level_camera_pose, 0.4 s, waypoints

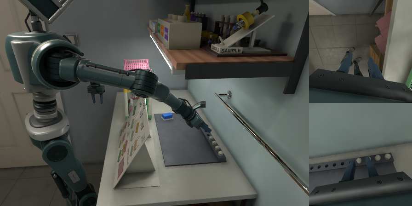R 273 555 849, 75 66 12, 17 -1 -99, 31. L -402 608 1266, 0 100 0, 99 0 -16, 46. Base. Camera 670, 0 44 90, 100 0 0
R568639462575566512517499401031 L399652567500600500599500484046 B500500500

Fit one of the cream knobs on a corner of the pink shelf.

R575645467572569508511500401031
